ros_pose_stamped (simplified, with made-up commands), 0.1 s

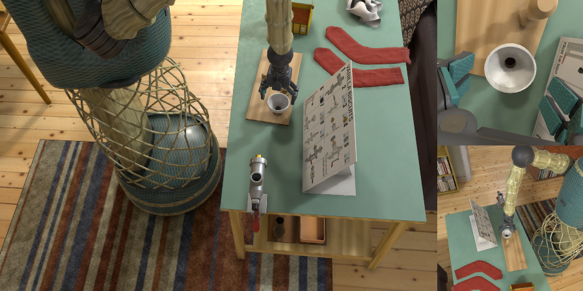R 574 -93 116, 0 -1 -100, 98 -19 1, 100. Base. Camera 568 -1109 1489, -12 50 -86, 99 9 -9
pose: {position: {x: 0.5737, y: -0.0927, z: 0.1157}, orientation: {x: 0.770, y: 0.638, z: -0.001, w: 0.004}}
gripper: {position: 0.0996}
base: {forward: 0.0000, left: 0.0000, turn_left: 0.000}

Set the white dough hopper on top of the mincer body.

pose: {position: {x: 0.5731, y: -0.0897, z: 0.0906}, orientation: {x: 0.770, y: 0.638, z: -0.001, w: 0.004}}
